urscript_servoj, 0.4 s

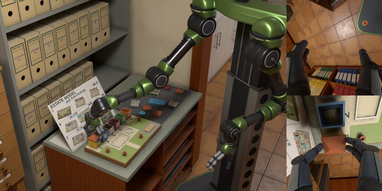R joints 0 42 41 -37 -65 -110, 728 -281 877, 0 2 -100, -50 86 1, 55, tips 0 -36 145, 12 36 146, -12 36 147. L joints -3 -41 125 0 -99 2, 236 216 827, 43 0 -90, -90 1 -43, 126, tips 0 75 145, 12 -74 147, -12 -74 147. Torso joints 696. Base. Camera 1261 1211 2095, -42 -74 -52, -87 49 0
servoj([0.0042, 0.7252, 0.7168, -0.6404, -1.1351, -1.9146]) # right
rq_move(144) # right
set_thumb([0.000, -0.036, 0.145]) # right
set_index([0.012, 0.036, 0.146]) # right
set_middle([-0.012, 0.036, 0.147]) # right
servoj([-0.0469, -0.7100, 2.1862, 0.0066, -1.7251, 0.0435]) # left
rq_move(0) # left
set_thumb([0.000, 0.075, 0.145]) # left
set_index([0.012, -0.074, 0.147]) # left
set_middle([-0.012, -0.074, 0.147]) # left
set_torso([0.696])
set_base([0.000, 0.000, 0.0000])

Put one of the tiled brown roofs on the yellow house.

servoj([0.0045, 0.7234, 0.7200, -0.6411, -1.1352, -1.9151]) # right
rq_move(130) # right
set_thumb([0.000, -0.040, 0.145]) # right
set_index([0.012, 0.040, 0.147]) # right
set_middle([-0.012, 0.040, 0.147]) # right
servoj([-0.0478, -0.7103, 2.1864, 0.0065, -1.7252, 0.0444]) # left
set_base([0.000, 0.000, 0.0001])
